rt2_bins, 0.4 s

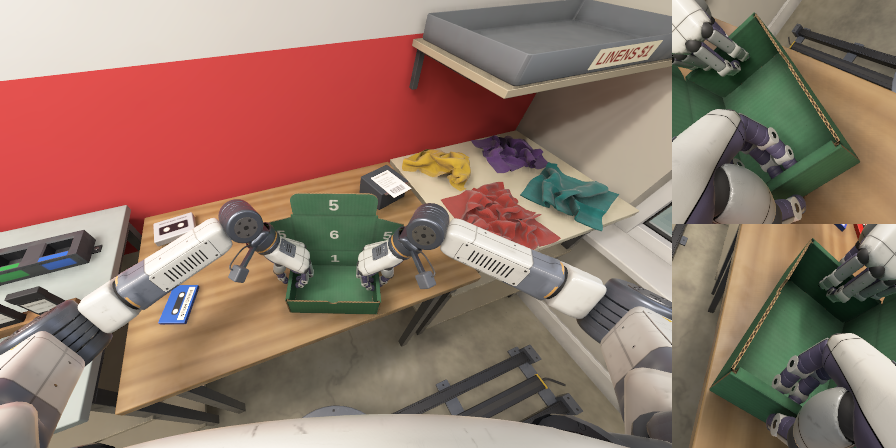R 424 -118 792, -2 -14 -99, 9 99 -14, 4, tips 14 37 124, 24 56 125, 4 57 125, -10 43 56, -22 41 51. L 443 90 792, 1 14 -99, 8 99 14, 16, tips 15 -31 125, 24 -62 125, 6 -63 126, -10 -40 66, -21 -40 59. Base. Camera 127 -4 1379, 64 -3 -76, -5 -100 0

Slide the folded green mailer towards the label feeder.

0 127 127 128 128 128 128 255 127 124 131 129 131 130 129 130 129 128 128 128 128 128 128 128 128 128 128 128 128 229 128 123 127 128 131 128 128 132 128 128 128 128 128 128 128 128 128 128
